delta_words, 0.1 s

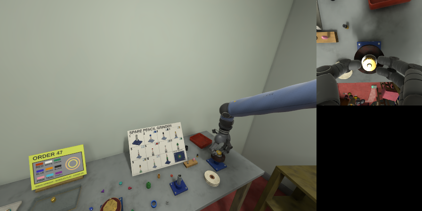R 433 597 607, 0 100 0, 96 0 28, 38, tips 0 -31 158, 15 29 160, -15 29 160. Base. Camera 701, 0 35 94, 100 0 0

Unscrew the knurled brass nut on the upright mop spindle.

R left 1 cw 25 close 1t500500500i500500500m500500500 B500500500
